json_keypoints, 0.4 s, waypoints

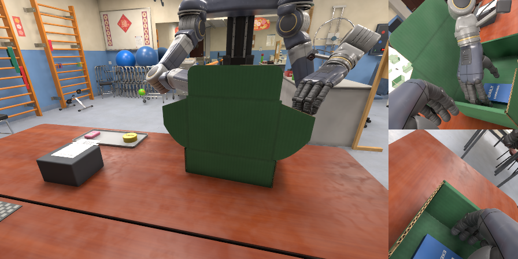R 482 56 759, 0 0 -100, 8 100 0, 79, tips 15 -1 125, 21 93 126, 4 94 125, -12 94 122, -28 93 107. L 440 207 892, 12 -14 -98, -64 75 -18, 42, tips 15 -18 125, 21 -75 125, 3 -75 125, -13 -76 122, -28 -78 110. Base. Camera 1011 24 1052, -90 -22 -38, -24 97 -2
{"right": {"points": [481.6, 56.0, 879.2, 477.6, 6.3, 759.2, 485.6, 105.4, 759.1], "thumb": [15.3, -0.6, 124.7], "index": [21.3, 93.3, 125.5], "middle": [3.8, 94.1, 125.3], "ring": [-12.2, 94.3, 121.8], "little": [-27.6, 92.9, 107.3]}, "left": {"points": [425.5, 223.7, 1010.1, 419.8, 230.7, 886.5, 459.5, 184.2, 897.7], "thumb": [15.3, -17.8, 124.6], "index": [20.9, -75.2, 125.4], "middle": [3.5, -74.8, 125.2], "ring": [-12.6, -75.9, 121.5], "little": [-27.8, -77.9, 109.5]}, "base": [0.0, 0.0, 0.000]}

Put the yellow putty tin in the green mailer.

{"right": {"points": [476.9, 32.9, 961.4, 473.3, -16.8, 841.4, 480.7, 82.6, 841.4], "thumb": [15.4, -1.4, 124.6], "index": [21.2, 93.5, 125.5], "middle": [3.9, 93.9, 125.2], "ring": [-12.2, 94.5, 121.8], "little": [-27.5, 93.0, 107.2]}, "left": {"points": [425.7, 223.8, 1010.2, 419.8, 231.0, 886.5, 459.2, 183.8, 897.7], "thumb": [14.8, -17.5, 123.8], "index": [20.5, -75.4, 125.4], "middle": [3.5, -74.7, 125.3], "ring": [-12.6, -76.0, 121.2], "little": [-27.8, -78.1, 109.5]}, "base": [0.1, -0.1, -0.001]}
